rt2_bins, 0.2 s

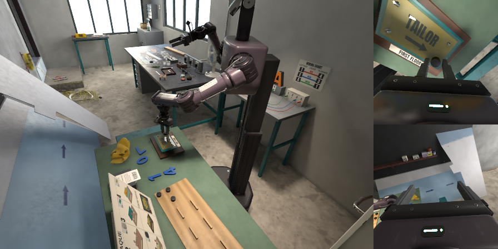R 451 -313 588, 93 23 -29, 23 -97 -2, 110. L 487 22 70, 0 0 -100, 83 -55 0, 33. Base. Camera 334 1091 878, 0 -82 -57, -100 -2 2

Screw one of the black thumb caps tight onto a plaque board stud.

0 128 128 128 128 128 128 0 128 128 127 128 128 212 179 128 128 128
